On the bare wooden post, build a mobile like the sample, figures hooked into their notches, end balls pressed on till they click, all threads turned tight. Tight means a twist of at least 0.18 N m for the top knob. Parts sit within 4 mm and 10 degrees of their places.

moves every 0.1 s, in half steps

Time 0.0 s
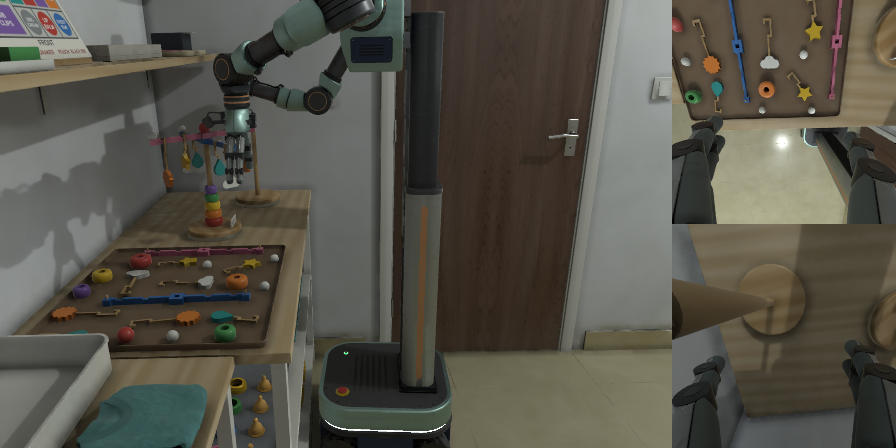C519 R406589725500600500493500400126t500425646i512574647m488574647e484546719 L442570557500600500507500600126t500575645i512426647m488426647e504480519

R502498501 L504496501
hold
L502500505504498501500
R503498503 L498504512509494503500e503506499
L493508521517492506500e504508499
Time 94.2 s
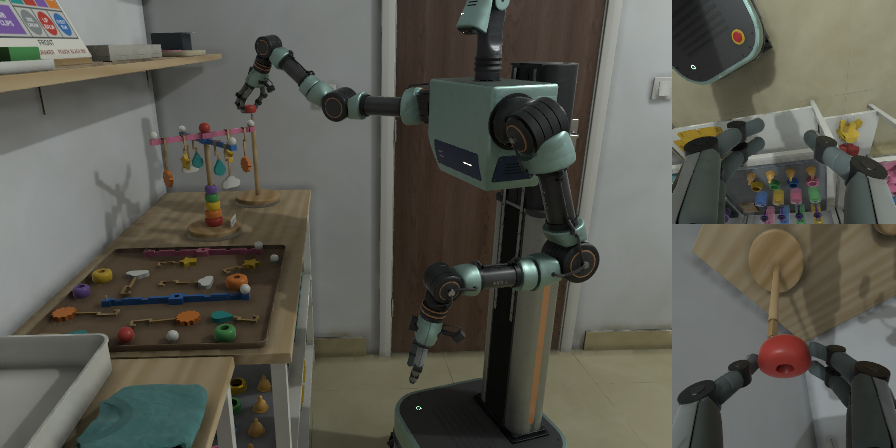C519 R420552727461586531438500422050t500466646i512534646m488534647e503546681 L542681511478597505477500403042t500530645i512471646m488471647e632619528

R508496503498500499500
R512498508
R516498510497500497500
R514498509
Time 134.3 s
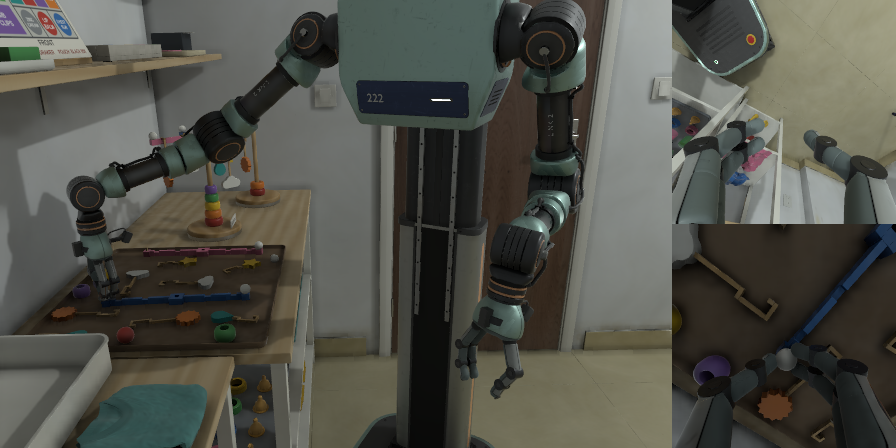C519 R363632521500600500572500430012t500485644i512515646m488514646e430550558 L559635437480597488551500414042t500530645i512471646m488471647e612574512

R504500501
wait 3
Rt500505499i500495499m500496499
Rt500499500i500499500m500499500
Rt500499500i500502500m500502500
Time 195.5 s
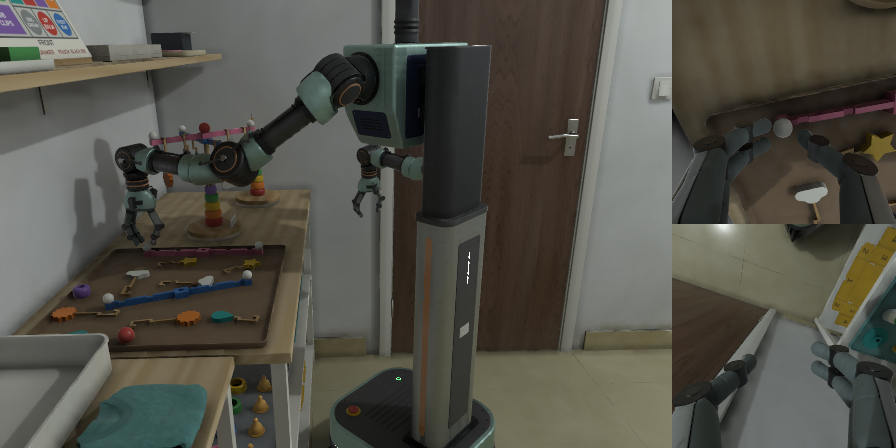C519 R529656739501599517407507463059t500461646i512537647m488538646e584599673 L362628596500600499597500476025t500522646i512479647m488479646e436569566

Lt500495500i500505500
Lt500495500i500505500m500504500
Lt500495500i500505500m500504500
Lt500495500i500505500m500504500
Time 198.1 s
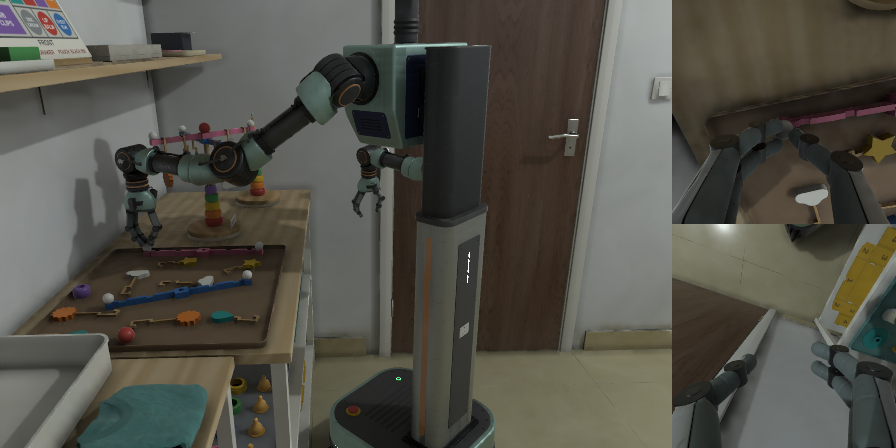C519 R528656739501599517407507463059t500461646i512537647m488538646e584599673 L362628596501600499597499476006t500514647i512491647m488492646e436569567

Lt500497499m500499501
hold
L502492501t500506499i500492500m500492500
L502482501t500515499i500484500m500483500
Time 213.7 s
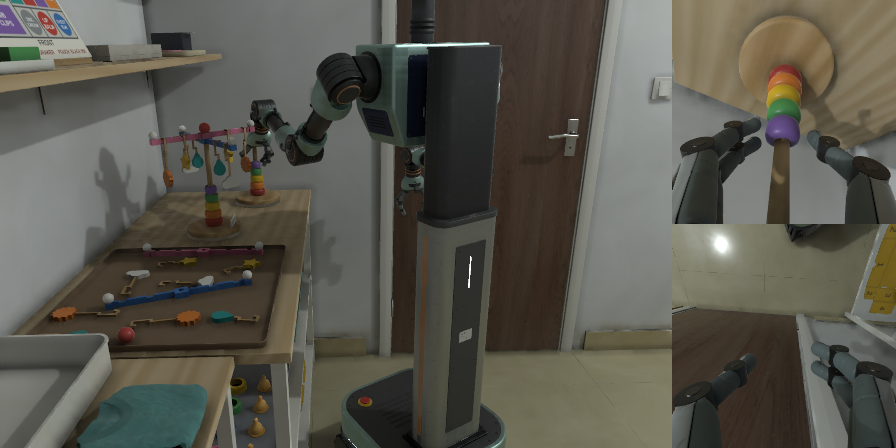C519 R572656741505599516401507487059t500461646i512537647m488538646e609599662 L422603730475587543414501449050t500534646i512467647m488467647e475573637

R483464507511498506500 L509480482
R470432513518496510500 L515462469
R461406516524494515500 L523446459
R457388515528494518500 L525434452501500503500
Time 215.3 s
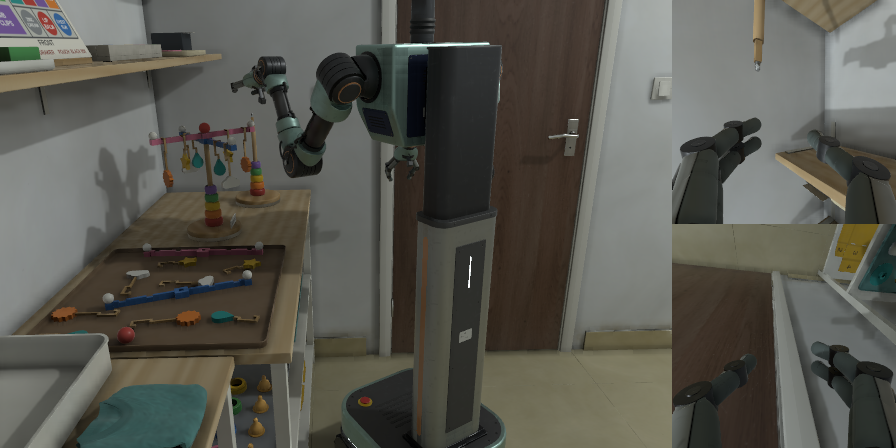C519 R559623746486589543402493482059t500461646i512537647m488538646e609600659 L420535715448532579416497446050t500534646i512467647m488467647e473581628

hold
L501498498
hold
hold
B498502507
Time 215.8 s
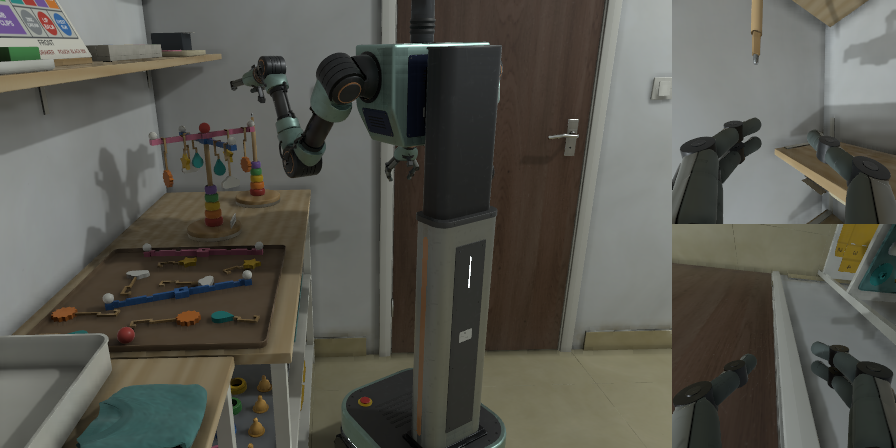C519 R559623746486589543402493482059t500461646i512537647m488538646e609600659 L419534715448530580416497446050t500534646i512467647m488467647e473581628

B493504518
B488507532
B483509544
B479512555
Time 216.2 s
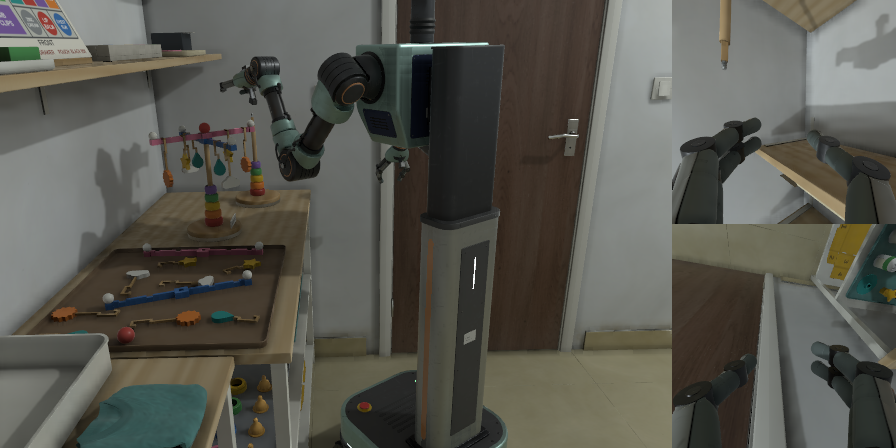C519 R547624740482589541404493474059t500461646i512537647m488538646e604600657 L410534698441530575421497439050t500534646i512467647m488467647e471581615

B476513563
B474515571
B473515573
B471516576
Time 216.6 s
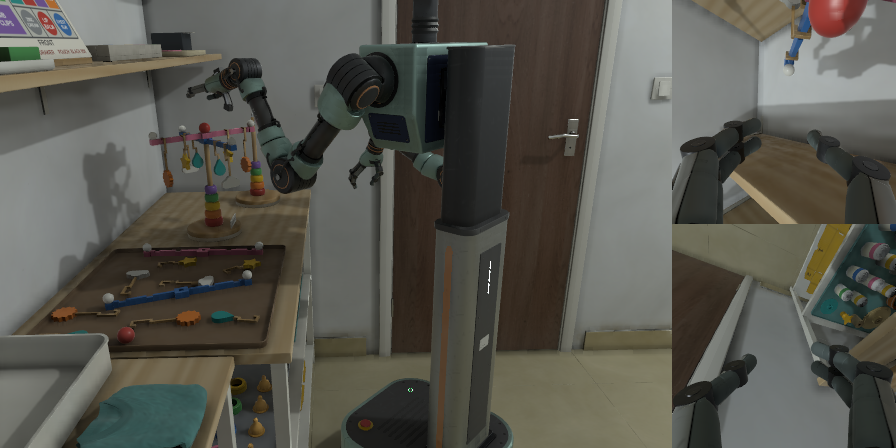C519 R523623724475589538410493457059t500461646i512537647m488538646e592600652 L396534658429530563433497426050t500534646i512467647m488467647e471581584

B471515575
B471515576
B474514571
B477513563
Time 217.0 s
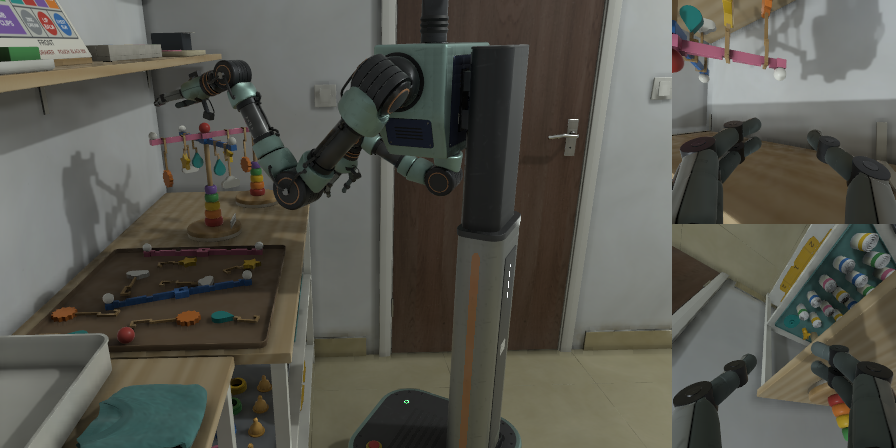C519 R495623695467589531423493436059t500461646i512537647m488538646e580600643 L388534599415530544453497412050t500534646i512467647m488467647e477581550

B480511552
B484509543
B489506530
B494503516
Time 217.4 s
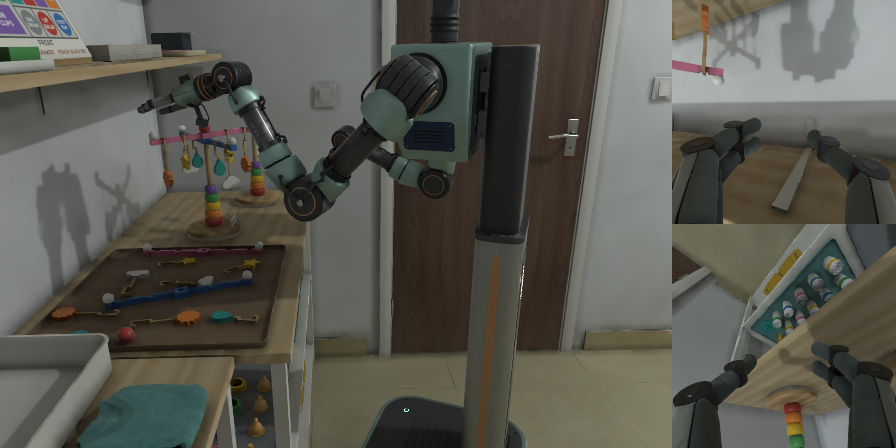C519 R483623677463589526432493427059t500461646i512537647m488538646e575600637 L390534568410530533465498406050t500534646i512467647m488467647e485581532

B498502508
B502504511
B504510522
B504516536
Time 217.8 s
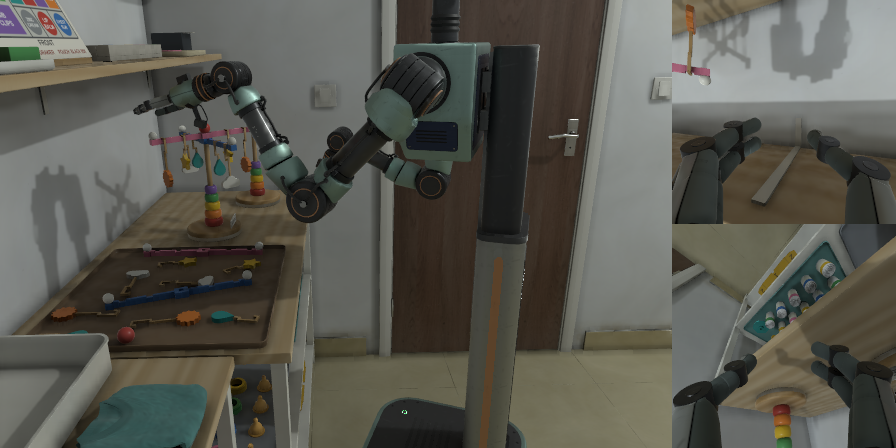C519 R478624673462589524435493424059t500461646i512537647m488538646e571600636 L389534561409530529469497405050t500534646i512467647m488467647e485580527

B505521549
B506525558
B506529566
B506531572
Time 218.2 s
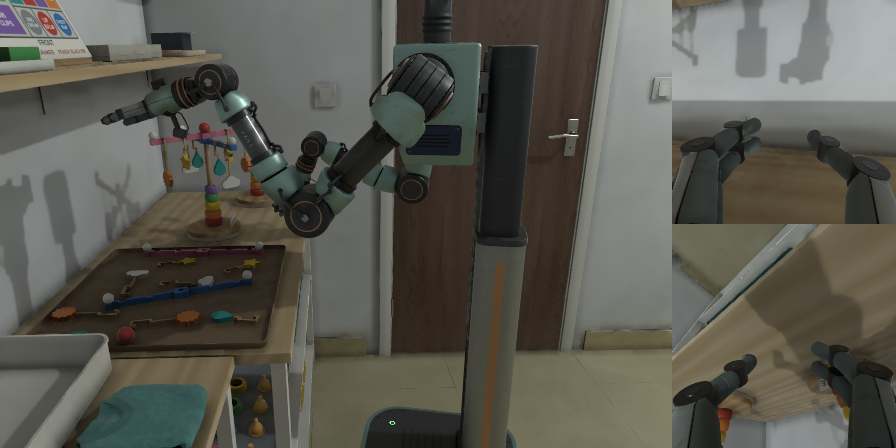C519 R454623645458589517449493414059t500461646i512537647m488538646e552600625 L385534520406530513486497401050t500534646i512467647m488467647e486581503

B507531574
B507533578
B507533576
B507530571
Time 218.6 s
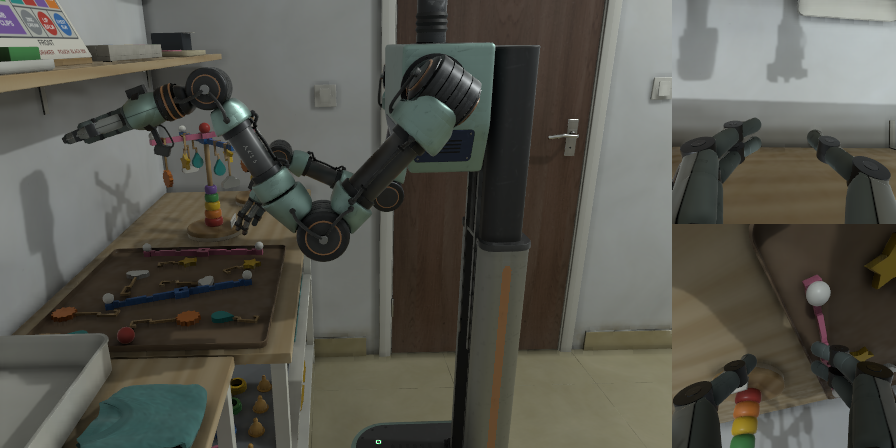C519 R431623604456589508469493405059t500461646i512537647m488538646e532600607 L392534467405530492508497400050t500534646i512467647m488467647e494581473

B507528567
B505525559
B504520548
B504515537
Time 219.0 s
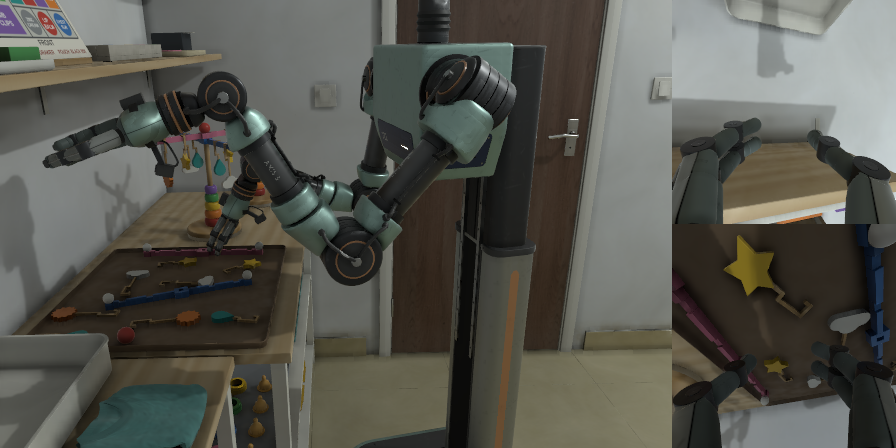C519 R420623568455589500487493401059t500461646i512537647m488538646e518600589 L406534426408530475525498403050t500534646i512467647m488467647e505581451

B503510525
B501505511
hold
hold
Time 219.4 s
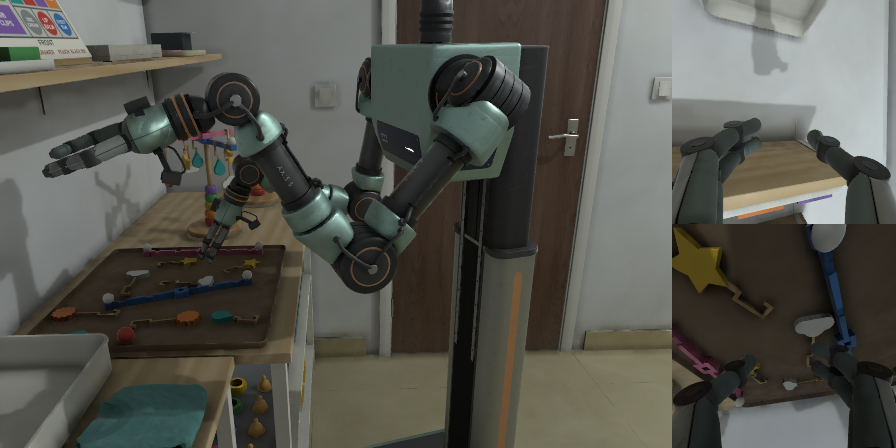C519 R418623559455589498491493401059t500461646i512537647m488538646e515600584 L411534416409530471530498405050t500534646i512467647m488467647e509581445

hold
hold
hold
hold
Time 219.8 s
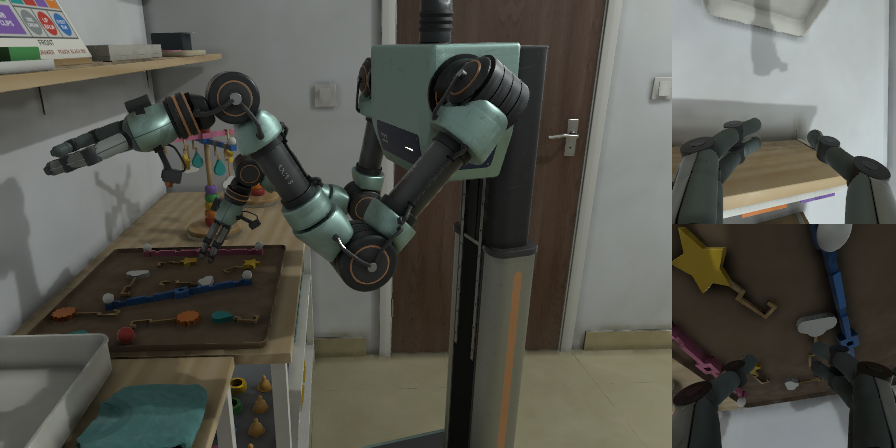C519 R418623560455589498491493401059t500461646i512537647m488538646e515600584 L410534417409530471530497405050t500534646i512467647m488467647e509581446

hold
hold
R488496492497496497500t500507500i500493500m500493500
R469496479494492492500t500512500i500488500m500488500
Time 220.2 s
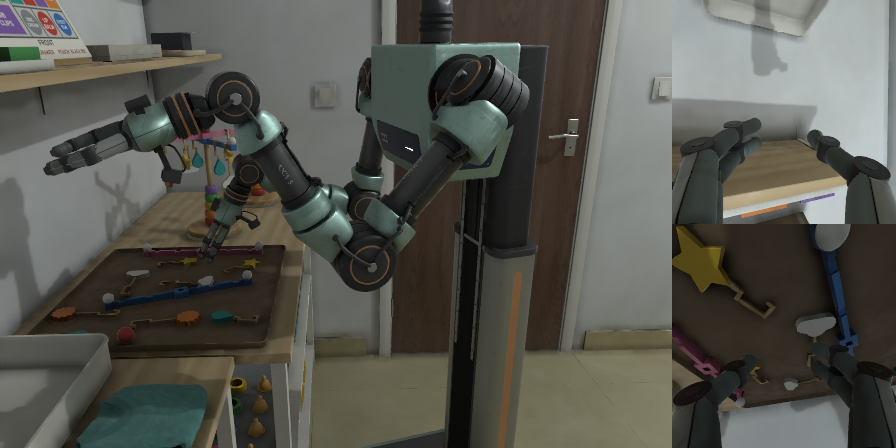C519 R417623559456590497492492401057t500462646i512536647m488537646e514599584 L411534417409530471530497405050t500534646i512467647m488467647e509581446

R444494461495486483500t500512500i500488500m500488500
R428494445493480476500t500505500i500497500m500497500
R430492435497476471500t500505498i500496499m500497499
R443494431504472470500t500504500i500496500m500497500
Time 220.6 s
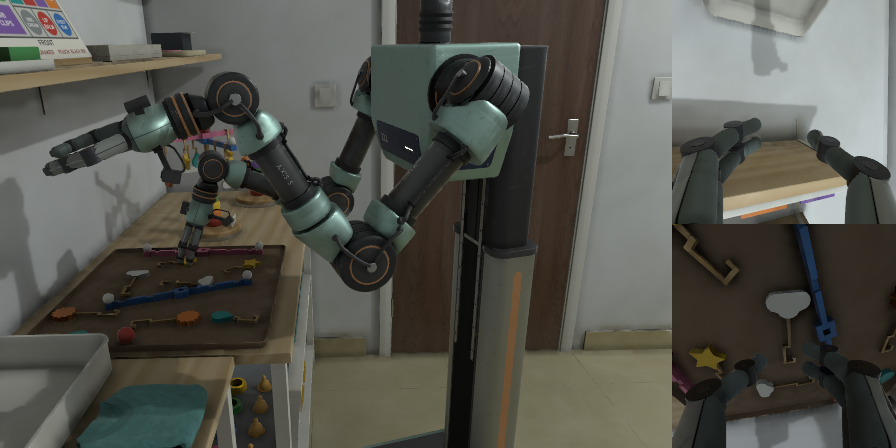C519 R404623548472595489504489401037t500473646i512527647m488527646e493593575 L410534417409530471530497405050t500534646i512467647m488467647e509581446

R457494428511468470500t500504500i500495500m500496500
R473498427515466469500m500496500
R483504435517468476500t500503499i500498499m500498500
R484506443515470482500t500507498i500495499m500496499
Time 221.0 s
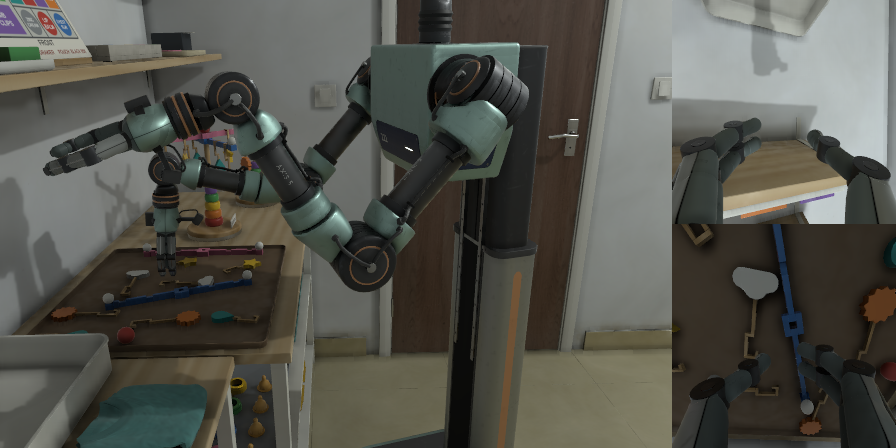C519 R397623533495600495526496403028t500477645i512522646m488523646e476579559 L410534417409530471530497405050t500534646i512467647m488467647e509581446

R487508464510478491500t500499500i500499500m500499500
R491506482506488496500t500498501i500501501
R498504495
hold
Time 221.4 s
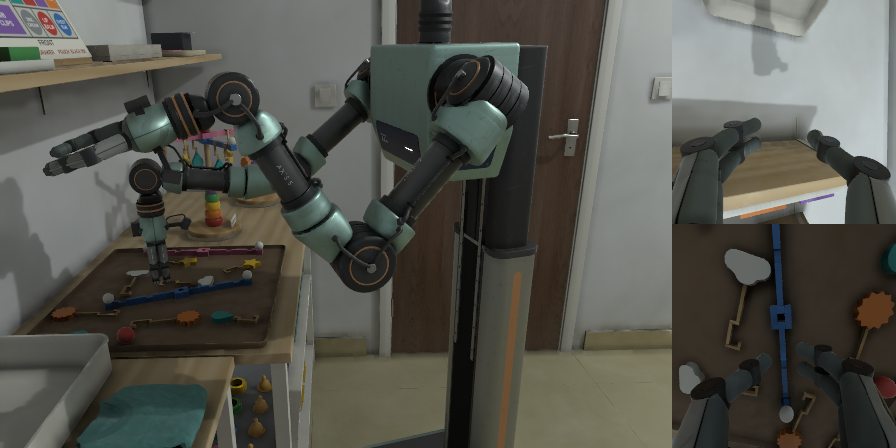C519 R395624528501600500536500407027t500478645i512521647m488522646e470571553 L410534417409530471530497405050t500534646i512467647m488467647e509581446

hold
R502498501
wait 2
R502504501
R503510503
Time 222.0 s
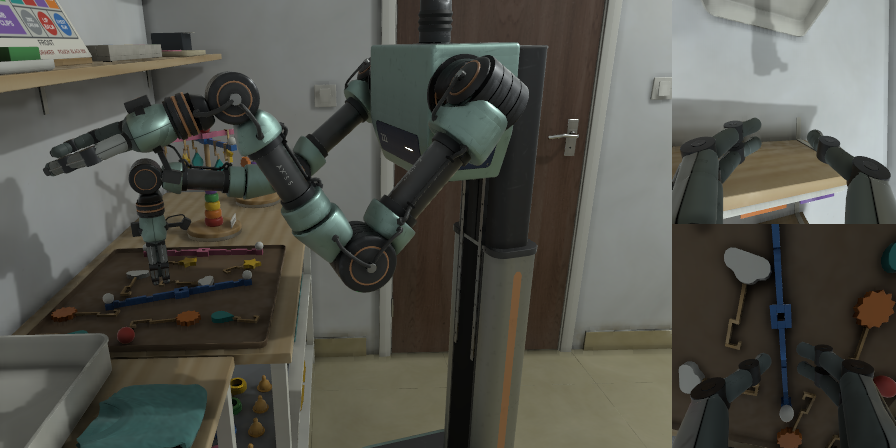C519 R395625528500600500536500407027t500477646i512522647m488522646e470571553 L410534417409530471530497405050t500534646i512467647m488467647e509581446

R503518503
R503528503502500501500
R503534503
R502532501
